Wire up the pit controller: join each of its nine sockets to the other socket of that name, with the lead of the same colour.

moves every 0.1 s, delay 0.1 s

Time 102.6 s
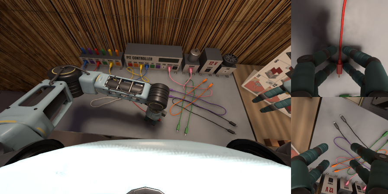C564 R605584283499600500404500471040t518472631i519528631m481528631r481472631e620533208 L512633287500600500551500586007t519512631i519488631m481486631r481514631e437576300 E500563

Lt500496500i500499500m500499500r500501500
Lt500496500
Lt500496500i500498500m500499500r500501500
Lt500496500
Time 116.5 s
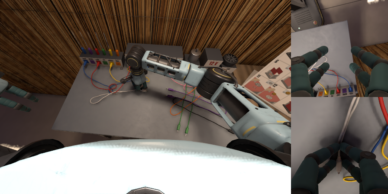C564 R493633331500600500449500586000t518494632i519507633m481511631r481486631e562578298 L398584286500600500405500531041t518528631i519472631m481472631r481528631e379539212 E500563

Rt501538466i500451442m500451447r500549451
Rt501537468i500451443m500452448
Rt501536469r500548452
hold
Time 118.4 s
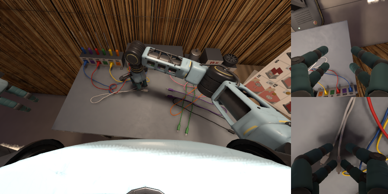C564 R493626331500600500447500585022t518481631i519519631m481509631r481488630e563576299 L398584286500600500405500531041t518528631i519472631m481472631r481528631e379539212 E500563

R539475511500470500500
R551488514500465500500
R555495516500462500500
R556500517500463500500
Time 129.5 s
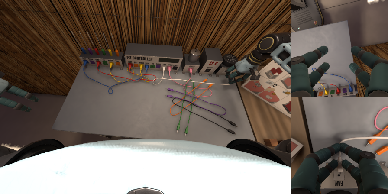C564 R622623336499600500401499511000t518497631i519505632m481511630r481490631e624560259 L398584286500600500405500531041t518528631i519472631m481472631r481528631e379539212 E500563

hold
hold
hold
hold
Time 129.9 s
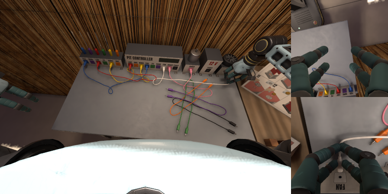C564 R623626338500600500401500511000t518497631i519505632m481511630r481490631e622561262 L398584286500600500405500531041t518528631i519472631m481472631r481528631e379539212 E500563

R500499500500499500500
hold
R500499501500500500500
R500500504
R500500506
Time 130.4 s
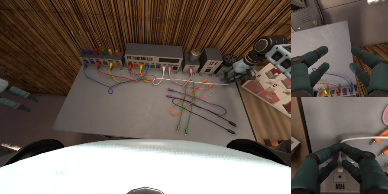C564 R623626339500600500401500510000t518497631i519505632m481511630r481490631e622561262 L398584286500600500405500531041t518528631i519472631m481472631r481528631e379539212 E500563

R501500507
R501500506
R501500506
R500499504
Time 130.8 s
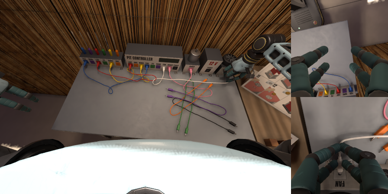C564 R623626341500600500401500511000t518497631i519505632m481511630r481490631e621562265 L398584286500600500405500531041t518528631i519472631m481472631r481528631e379539212 E500563

hold
hold
hold
R500500502
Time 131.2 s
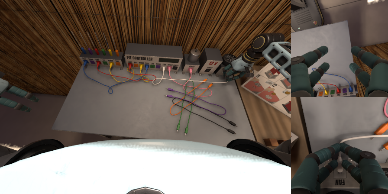C564 R623626342500600500401500511000t518497631i519505632m481511630r481490631e620563267 L398584286500600500405500531041t518528631i519472631m481472631r481528631e379539212 E500563

R501500504
R501499506
R501499508
R500499510501500500500
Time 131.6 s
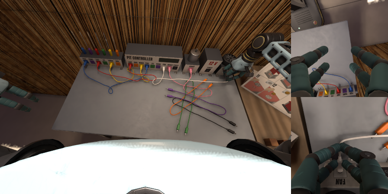C564 R623626343500600499401500511000t518497631i519505632m481511630r481490631e620563268 L398584286500600501405500531041t518528631i519472631m481472631r481528631e379539213 E500563

R500500511
R501500510
hold
R500500504
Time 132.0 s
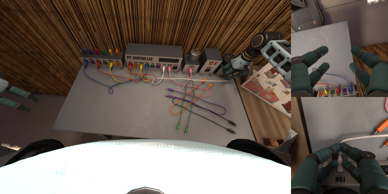C563 R624626345500600499401500511000t518497631i519505632m481511630r481491631e619564271 L398584286500600501405500531041t518528631i519472631m481472631r481528631e379539213 E500563

R500500501
R500500498
R499500497
R499500497
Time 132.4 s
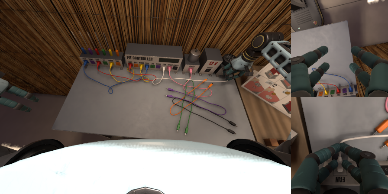C564 R623626344500600500401500511000t518497631i519505632m481511630r481490631e619563268 L398584286500600500405500531041t518528631i519472631m481472631r481528631e379539212 E500563

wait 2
R499499498t500535469i500452444m500452451r500549449
R499498498t500524481i500461464m500461469r500540467
Rt500498496i500489490m500489493r500511492
R499496498t500478500i500519499m500514500r500485500
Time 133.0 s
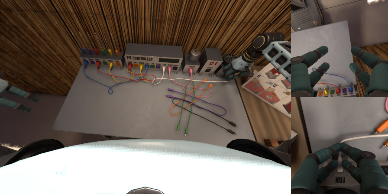C564 R623626343500600500401500511000t518496630i519505632m481511630r481490631e620563267 L398584286500600500405500531041t518528631i519472631m481472631r481528631e379539212 E500563

R500486496t500476501i500525500m500518500r500481500
R497476495500499500500t500479502i500528501m500520501r500480500
R483472491500494500500t500492501i500515500m500510501r500490500
R466475489500487500500i500504500m500503500r500497500
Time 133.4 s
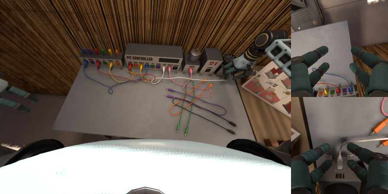C564 R623622343500600500401500511036t518473631i519525631m481526630r481474631e621562266 L398584286500600500405500531041t518528631i519472631m481472631r481528631e379539212 E500563

R452484486500480500500t500501500i500498500m500499500r500501500
R443492485499475500500
R440498485499471500500
R439500485499468501500
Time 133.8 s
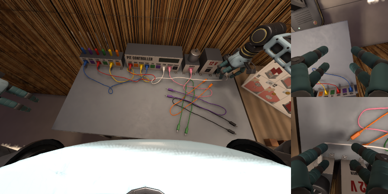C564 R608615339501600501401501489041t518471631i519529631m481529631r481471631e622560263 L398584286500600500405500531041t518528631i519472631m481472631r481528631e379539212 E500563

R439500485499465501500e495502510
R439500485499464501500
R439500485500464501500
R439500485500464501500
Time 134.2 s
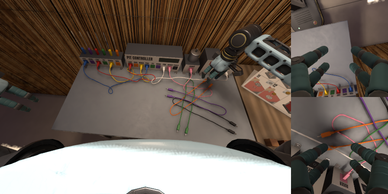C564 R586615334501600500414501449041t518472631i519528631m481528631r481471631e621561266 L398584286500600500405500531041t518528631i519472631m481472631r481528631e379539212 E500563

R439503485500466501500
R440506485499468501500
R443512486499472501500
R448516487500476501500
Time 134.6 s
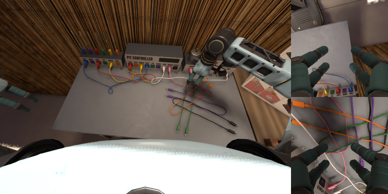C564 R563616329501600500443501418041t518472631i519528631m481528631r481471631e616564274 L398584286500600500405500531041t518528631i519472631m481472631r481528631e379539212 E500563

R458517489500482501500
R469515492500488501500
R482509495500493500500
hold
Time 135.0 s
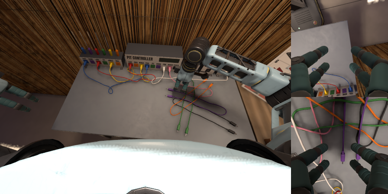C564 R547622325500600500466500406041t518472631i519528631m481528631r481471631e609569280 L398584286500600500405500531041t518528631i519472631m481472631r481528631e379539212 E500563

hold
hold
R500509498500503499500t500505500i500496500m500496500r500504500
R499518497499504498500
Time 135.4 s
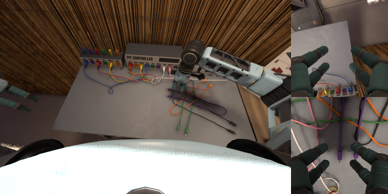C564 R545623325501600500469500405041t518472631i519528631m481528631r481471631e607570281 L398584286500600500405500531041t518528631i519472631m481472631r481528631e379539212 E500563

R499522497499504497500i500496500m500496500r500504500
R500520498499503496500t500504500i500496500m500496500r500504500
R500514499499502496500t500504500i500496500m500496500r500504500
R500509499499501496500t500504500i500496500m500496500r500504500
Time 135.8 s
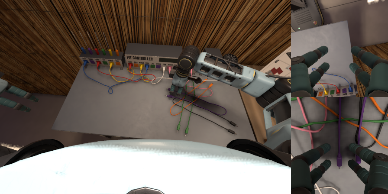C564 R544630324504600498464500407031t518477631i519524631m481524631r481476631e605573282 L398584286500600500405500531041t518528631i519472631m481472631r481528631e379539212 E500563

Rt500504500i500496500m500496500r500504500
R500502499t500504500i500496500m500496500r500504500
Rt500504500m500496500r500504500
R501500499t500504500i500496500m500496500r500504500
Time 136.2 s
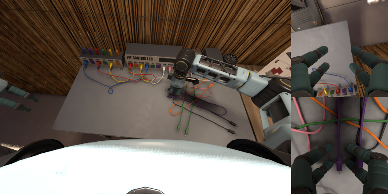C564 R544632324508600497463500407021t518482631i519519631m481519631r481480631e604574283 L398584286500600500405500531041t518528631i519472631m481472631r481528631e379539212 E500563

Rt500504500m500496500r500504500
Rt500504500i500496500m500496500r500504500
Rt500504500m500496500r500504500
Rt500504500i500496500m500496500r500504500
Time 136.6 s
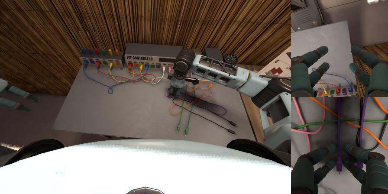C564 R544633324508600497463500407012t518487631i519515630m481515631r481485631e604574283 L398584286500600500405500531041t518528631i519472631m481472631r481528631e379539212 E500563

Rt500504500m500496500r500504500
Rt500504500i500496500m500501500r500499500
Rt500504500
Rt500505500i500496501m500501500
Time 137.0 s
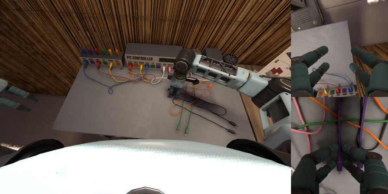C564 R544632324508600497463500407003t518492631i519512630m481513631r481487631e604574283 L398584286500600500405500531041t518528631i519472631m481472631r481528631e379539212 E500563

Rt500505500
Rt500505500i500495500
Rt500505499i500493499
Ri500492499
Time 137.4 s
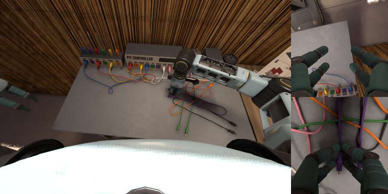C564 R544632324508600497463500407000t518495632i519510632m481514631r481486631e604574283 L398584286500600500405500531041t518528631i519472631m481472631r481528631e379539212 E500563

Ri500495498m500498499r500501500
Rt500519489i500473484m500475488r500524489
Rt501533476i500456463m500458469r500542470
Rt501540464i500450443m500452451r500548452
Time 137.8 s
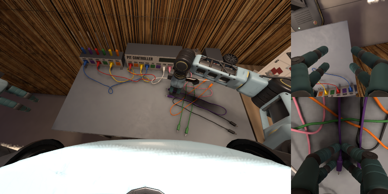C564 R544632324508600497463500407000t518495632i519509632m481512630r481488630e604574283 L398584286500600500405500531041t518528631i519472631m481472631r481528631e379539212 E500563

Rt500539465i500450444m500453452
Ri500451445r500546453
Rt500536468
hold
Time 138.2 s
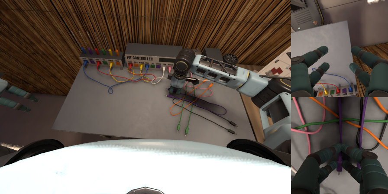C564 R544632324508600497463500407000t518499630i519507631m481510630r481490630e604574283 L398584286500600500405500531041t518528631i519472631m481472631r481528631e379539212 E500563

hold
R501488499500500501500
R500476499500502501500e503490502
R498463501501513502500e501486505
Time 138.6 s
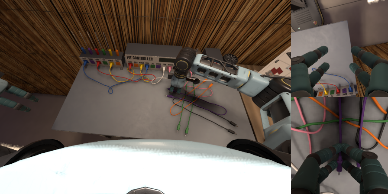C564 R544630324507600497463500407000t519499630i519507631m481510630r481490630e604573283 L398584286500600500405500531041t518528631i519472631m481472631r481528631e379539212 E500563

R493458504501526501500
R484465511501536502500
R475478517501541502500
R469490520501543501500
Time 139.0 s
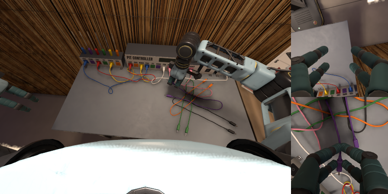C564 R540617327504600497435500424000t519499630i519507631m481510630r481490630e603569286 L398584286500600500405500531041t518528631i519472631m481472631r481528631e379539212 E500563

R468496521501544501500
R468501522502544501500
R469504523502544501500
R472512527503541500500
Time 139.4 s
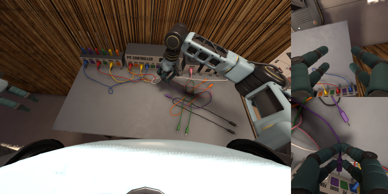C564 R529616335501600496405500470000t519499630i519507631m481510630r481490630e592571293 L398584286500600500405500531041t518528631i519472631m481472631r481528631e379539212 E500563

R476521530503536500500
R485526527503523500500
R495525520503511501500
R501516511
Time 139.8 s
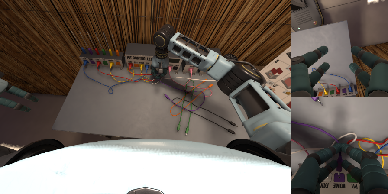C564 R521623346501600498400501509000t519499630i519507631m481510630r481490630e579574297 L398584286500600500405500531041t518528631i519472631m481472631r481528631e379539212 E500563

hold
hold
hold
hold
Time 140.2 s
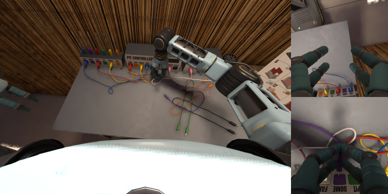C564 R521626348500600500401500511000t519499630i519507631m481510630r481490630e578575297 L398584286500600500405500531041t518528631i519472631m481472631r481528631e379539212 E500563

hold
R502501504500497500500
R503501508500495500500
R503501510500495500500
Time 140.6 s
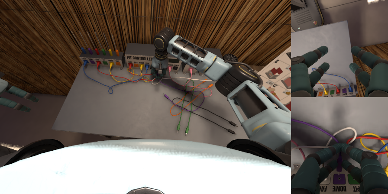C564 R521627349500600500400500509000t519499630i519507631m481510630r481490630e578575297 L398584286500600500405500531041t518528631i519472631m481472631r481528631e379539212 E500563

R502500508
R501500506
R501499505t500535468
hold
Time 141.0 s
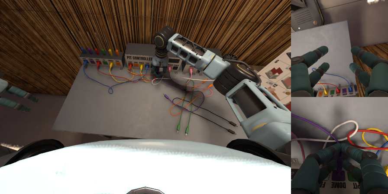C564 R522627352500600499400500505000t519499630i519507631m481510630r481490630e576574298 L398584286500600500405500531041t518528631i519472631m481472631r481528631e379539212 E500563

hold
hold
R501500502
R501500505
R502500507
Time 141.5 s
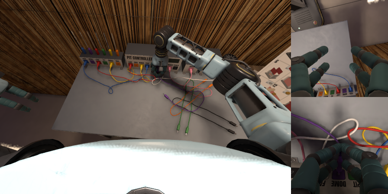C564 R522627353500600499400500505000t519499630i519507631m481510630r481490630e575574298 L398584286500600500405500531041t518528631i519472631m481472631r481528631e379539212 E500563

R502500509
R502500511
R502500513
hold
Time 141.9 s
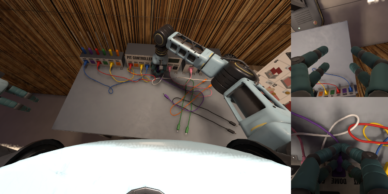C564 R522627356500600499400500505000t519499630i519507631m481510630r481490630e573573300 L398584286500600501405500531041t518528631i519472631m481472631r481528631e379539213 E500563

hold
R502501505
R501501502
R501501499
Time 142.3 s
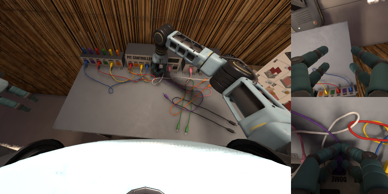C563 R522626357500600499400500505000t519499630i519507631m481510630r481490630e572573301 L398584286500600501405500531041t518528631i519472631m481472631r481528631e379539214 E500563

R501501497
hold
hold
Rt500535469
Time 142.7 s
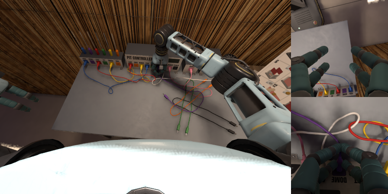C564 R522627355500600500400500505000t519499630i519507631m481510630r481490630e574573299 L398584286500600500405500531041t518528631i519472631m481472631r481528631e379539212 E500563

hold
hold
R500500498t500531474i500454453m500456459r500543460 L509503505500499500500
R500499498t500511490i500473480m500474483r500525483 L519507513500497500500
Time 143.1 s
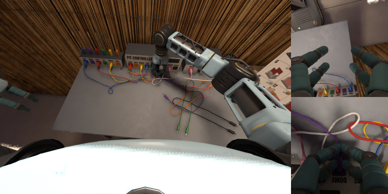C564 R522627355500600500400500505000t518499630i519507631m481510630r481490630e574573299 L398584286500600500405500531041t518528631i519472631m481472631r481528631e379539212 E500563

Rt500484500i500507497m500505499r500495499 L532511522500495500500
R500497498t500474501i500521500m500517501r500483501e500495502 L542513527500494500500
R501487497t500473502m500520501r500481501 L550515526500492500500
R503476495t500484501 L555515524501491500500
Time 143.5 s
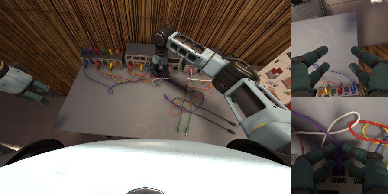C564 R522626354500600500400500505021t518480630i519517630m481519630r481481630e574573299 L410588294500600500403500525041t518528631i519472631m481472631r481528631e376541224 E500563

R512467487t500496501m500506501r500492501 L558515519501490500500
R524464478500499500500t500501500r500498500 L560514515501490499500
R536469470500497500500r500501500 L561514512501489499500
R543475464499496500500m500499500 L562514509501489499500
